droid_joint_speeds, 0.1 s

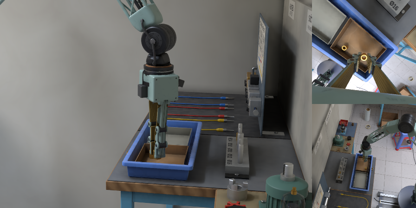R joints 13 44 101 0 35 -42, 800 -177 72, 0 0 -100, 49 -87 0, 24. Torso joints 162. Camera 974 -1686 609, -11 96 -25, 99 12 1

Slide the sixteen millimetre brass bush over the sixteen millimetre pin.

[-0.09, 0.14, -0.60, -0.01, 0.48, -0.01, 1.00, 0.000]
